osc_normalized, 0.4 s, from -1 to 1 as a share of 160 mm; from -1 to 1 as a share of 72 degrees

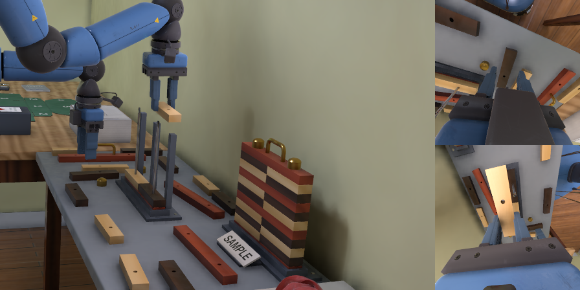R 549 -39 249, 4 4 -100, -100 -1 -4, 29. L 420 191 75, 0 0 -100, -18 98 0, 46. Base. Camera 84 -1489 520, 38 90 -23, 93 -37 9

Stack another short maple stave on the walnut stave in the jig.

[-0.057, 0.002, -0.007, -0.003, -0.002, 0.000, 1.00, 0.000, 0.000, 0.000, 0.000, 0.000, 0.000, 0.02, 0.000, 0.000, 0.000]
